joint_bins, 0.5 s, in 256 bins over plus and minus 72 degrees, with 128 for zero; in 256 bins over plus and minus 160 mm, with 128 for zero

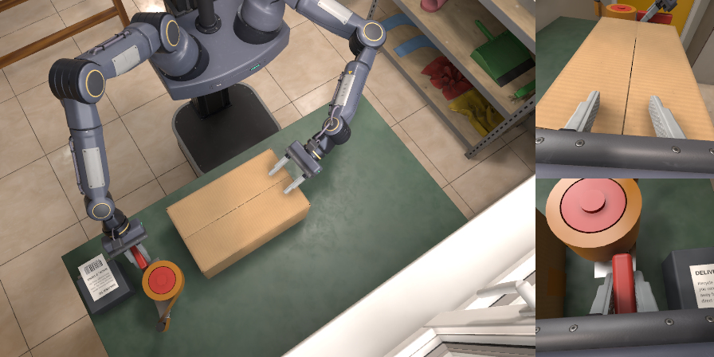R joints 42 46 -3 78 45 22 92, 556 -549 890, 61 1 -79, 1 -100 0, 22. L joints 29 91 67 78 139 -35 -68, 571 -92 936, 10 -91 -40, -99 -11 0, 62. Torso joints 579. Base. Camera 894 -369 2074, -29 21 -94, 53 85 3

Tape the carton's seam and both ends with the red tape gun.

134 131 128 106 116 143 108 3 128 128 128 128 128 128 128 143 128 128 128 128
